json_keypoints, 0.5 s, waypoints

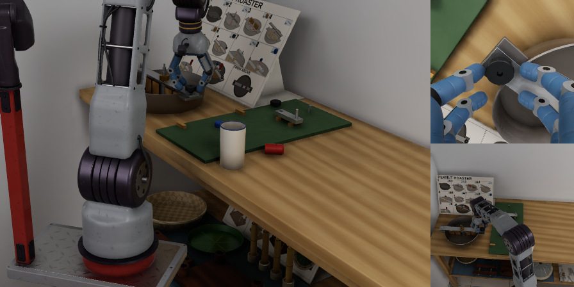R 813 -17 87, 9 0 -100, -4 100 -1, 37, tips 19 -26 147, 18 27 147, -18 27 146, -18 -26 147. Camera -901 -531 656, 89 23 -38, 26 -97 2
{"arm": {"points": [802.5, -16.1, 206.6, 813.8, -45.1, 87.3, 811.8, 12.1, 86.9], "thumb": [18.5, -26.4, 146.6], "index": [18.4, 26.9, 146.5], "middle": [-18.4, 26.6, 146.5], "ring": [-18.4, -26.2, 146.8]}}

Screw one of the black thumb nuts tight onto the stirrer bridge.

{"arm": {"points": [797.4, -9.6, 206.7, 828.8, -13.9, 87.5, 776.8, 9.2, 86.6], "thumb": [18.5, -26.6, 146.5], "index": [18.4, 27.3, 146.7], "middle": [-18.4, 26.1, 146.6], "ring": [-18.4, -26.1, 146.5]}}
